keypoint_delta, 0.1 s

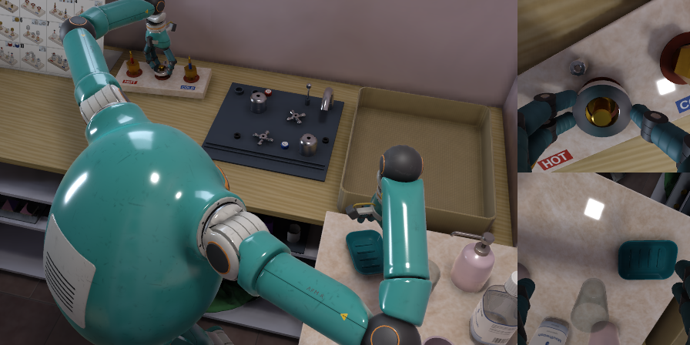R 255 933 677, -1 100 0, -19 0 98, 126, tips 0 -75 146, 12 74 147, -12 74 147. L -307 1120 1530, 1 100 0, 79 -1 -62, 48, tips 0 33 145, 12 -32 146, -12 -33 146. Base. Camera 1187, 1 73 68, 100 -1 0

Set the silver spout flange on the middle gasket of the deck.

R500500500t500500500i500500500m500500500 L500503500489500509512500491t500488497i500511498m500510498 B500500500
